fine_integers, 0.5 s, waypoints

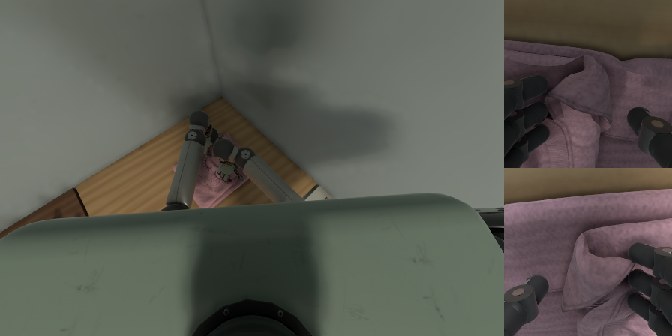R 426 61 51, 7 -5 -100, -58 81 -8, 64, tips 0 -42 145, 23 40 146, 0 40 146, -23 40 146. L 570 159 52, 12 -1 -99, 59 -80 8, 64, tips 0 41 145, 23 -40 147, 0 -40 146, -23 -39 147. Base. Head -4 66. Camera 113 -3 787, 40 -3 -91, -7 -100 0
42611,6112,5112,-9449,29375,-1030,6413,0,-4170,14479,2303,4009,14638,0,4012,14643,-2303,4005,14643,56967,15910,5229,29326,9638,1767,6421,0,4150,14482,2303,-3995,14659,0,-4042,14638,-2303,-3949,14679,0,0,0,-704,11511

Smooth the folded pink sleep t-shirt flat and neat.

43407,5932,4172,-9535,29578,-1750,6400,0,-4196,14477,2303,4048,14598,0,4028,14593,-2303,4015,14637,56734,14966,4215,28927,9510,1826,6478,0,4211,14498,2303,-4048,14653,0,-4096,14631,-2303,-3985,14650,-14,-3,-2,-725,11502
